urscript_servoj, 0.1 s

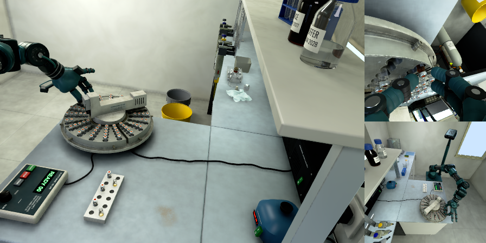R joints -19 53 54 49 40 -41, 833 60 991, 48 -45 -75, 87 38 33, 16, tips 0 -19 144, 35 102 129, 12 15 146, -12 15 146, -35 102 129. Camera -47 -367 1525, 83 5 -55, 14 -99 11
servoj([-0.3298, 0.9183, 0.9342, 0.8531, 0.6914, -0.7239])
rq_move(223)
set_thumb([0.000, -0.019, 0.144])
set_index([0.035, 0.102, 0.129])
set_middle([0.012, 0.015, 0.146])
set_ring([-0.012, 0.015, 0.146])
set_little([-0.035, 0.102, 0.129])

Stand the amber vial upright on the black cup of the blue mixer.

rq_move(239)
set_thumb([0.000, -0.015, 0.144])
set_index([0.035, 0.103, 0.129])
set_middle([0.012, 0.011, 0.146])
set_ring([-0.012, 0.011, 0.146])
set_little([-0.035, 0.103, 0.129])
